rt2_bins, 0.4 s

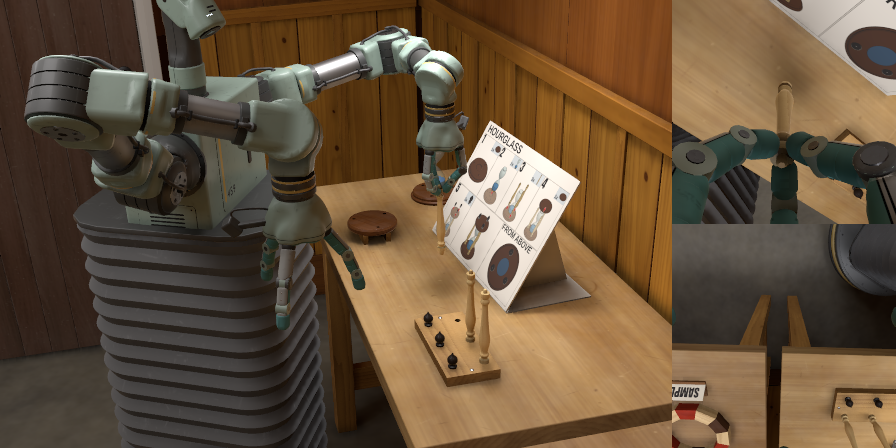R 360 -377 1119, 0 0 -100, 0 100 0, 142, tips 0 -82 147, 71 41 147, -71 41 147. L 439 250 1027, 0 0 -100, 99 13 0, 8, tips 0 10 145, 11 -6 145, -12 -7 145. Base. Camera 751 -1375 1710, -29 86 -42, 95 29 -6

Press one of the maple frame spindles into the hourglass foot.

0 128 129 128 128 128 128 0 128 128 128 128 128 128 128 128 128 96 200 128 129 128 141 202 128 128 128 128 128 128 128 128 128 128 128 128
